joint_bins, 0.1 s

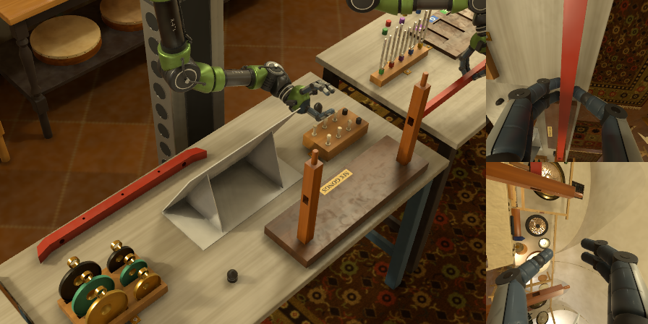R joints -74 -2 74 -81 -73 92, 407 114 234, 90 11 43, -44 21 87, 42, tips 0 -30 145, 12 29 147, -12 29 147. L joints 36 38 59 29 -72 142, 630 546 226, -5 -14 -99, 100 -4 -5, 12, tips 0 14 144, 12 -15 146, -12 -15 146. Torso joints 693. Base. Camera 1314 -1160 1587, -49 49 -72, 70 71 1

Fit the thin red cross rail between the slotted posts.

130 128 131 130 128 119 82 128 130 128 128 126 128 128 126 128 127 126 132 127 127 130 0 128 128 128 128 128 128 128 128 128 128 128 128 128
